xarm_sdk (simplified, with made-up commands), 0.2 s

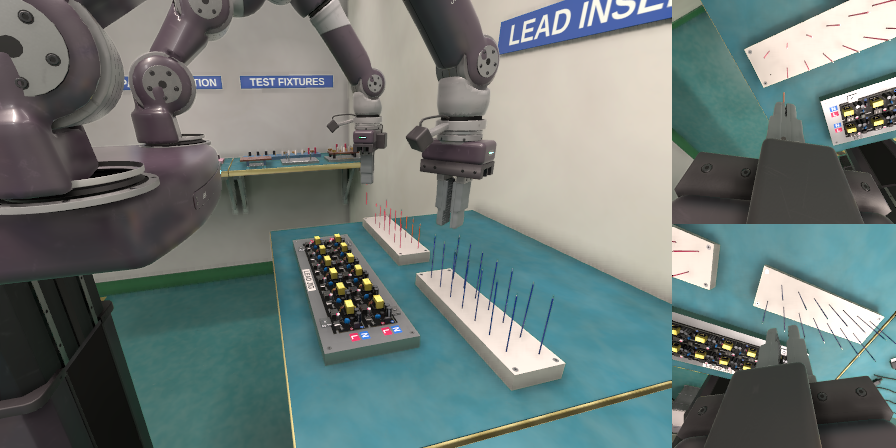R 513 -81 151, 0 0 -100, 54 -84 0, 12. L 484 259 146, 0 1 -100, -53 -85 -1, 0. Base. Camera 228 -516 326, 20 92 -35, 97 -22 -2
right.set_servo_cartesian([513.4, -80.7, 150.6, -179.9, 0.0, 32.5])
right.set_gripper_position(108)
left.set_servo_cartesian([484.3, 259.3, 146.3, -179.5, 0.0, -32.0])
left.set_gripper_position(2)
base.move(0.0, 0.0, 0.0)

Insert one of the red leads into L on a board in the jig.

right.set_servo_cartesian([512.8, -80.1, 140.2, -179.9, -0.1, 32.5])
left.set_servo_cartesian([450.4, 228.3, 148.8, -179.8, 0.2, -32.0])
left.set_gripper_position(0)
base.move(0.1, 0.0, 0.0)
